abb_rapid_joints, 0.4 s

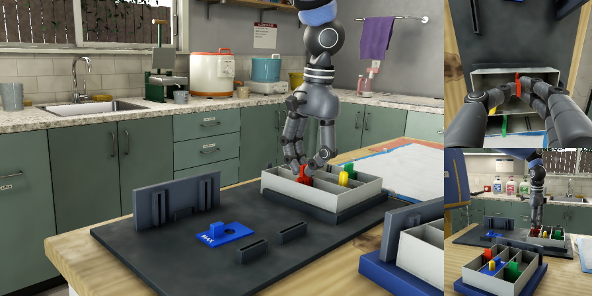R joints 109 17 -116 83 -67 22 51, 868 -18 99, -2 8 -100, -28 96 8, 2, tips 0 -13 176, 15 11 178, -15 13 178. Torso joints 705. Camera 415 -683 333, 35 90 -25, 93 -36 2
MoveAbsJ [108.6,16.7,-116.1,83.3,-67.4,22.4,51.0], vmax, fine, tool0;
g_MoveTo 1.9;
Set_thumb [0.0,-12.6,176.1];
Set_index [15.2,11.0,177.9];
Set_middle [-15.2,12.7,177.7];
Set_torso [704.5];

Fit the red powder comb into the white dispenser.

MoveAbsJ [108.0,16.8,-116.2,83.4,-67.1,21.9,51.0], vmax, fine, tool0;
g_MoveTo 0.0;
Set_thumb [0.0,-2.6,172.1];
Set_index [15.2,3.0,174.9];
Set_middle [-15.2,4.7,174.7];
